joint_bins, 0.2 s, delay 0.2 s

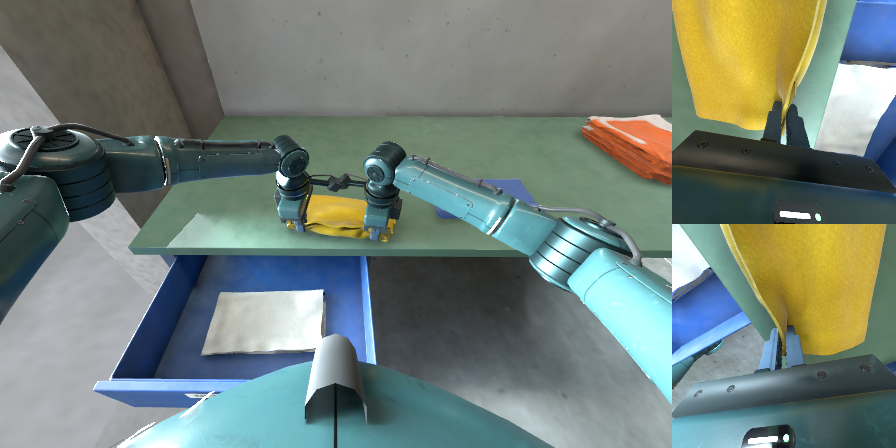R joints 66 20 -71 78 59 -92 -23, 541 -96 822, 12 -4 -99, 96 -24 12, 8. L joints 89 17 -108 71 90 -67 -45, 567 84 822, 13 -2 -99, -98 17 -13, 8. Torso joints 354. Base. Head 0 45. Camera 109 0 1284, 71 0 -71, 0 -100 0

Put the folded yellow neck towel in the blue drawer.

129 128 128 127 129 127 127 12 128 129 128 129 128 128 128 10 128 128 128 128 128 128
